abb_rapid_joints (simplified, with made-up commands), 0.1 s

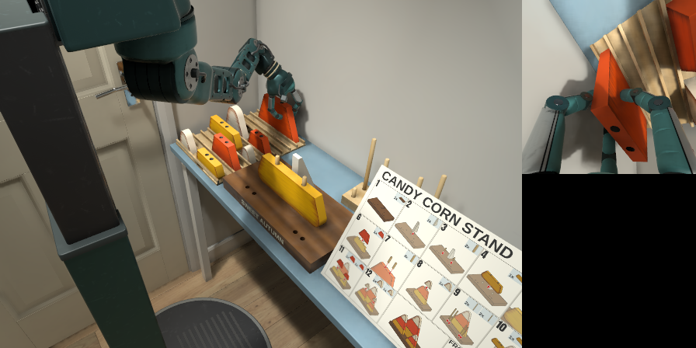R joints -45 54 40 -49 -91 -78, 576 344 102, 26 2 -97, -56 82 -13, 36, tips 0 -26 153, 24 14 153, -23 13 153. Torso joints 628. Base. Camera -94 -629 780, 39 67 -63, 86 -51 -2
MoveAbsJ [-44.9,54.3,40.1,-48.8,-91.0,-77.6], v10, fine, tool0;
g_MoveTo 36.5;
Set_thumb [0.0,-25.8,152.7];
Set_index [24.0,13.9,153.2];
Set_middle [-22.6,13.1,152.8];
Set_torso [627.6];
Set_base [0.0,0.0,0.0];

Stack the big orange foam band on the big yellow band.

MoveAbsJ [-44.9,54.3,40.0,-48.8,-91.0,-77.6], v10, fine, tool0;
g_MoveTo 16.4;
Set_thumb [0.0,-17.8,148.7];
Set_index [11.0,5.9,147.1];
Set_middle [-10.6,6.1,146.8];
Set_base [-0.1,0.0,0.0];
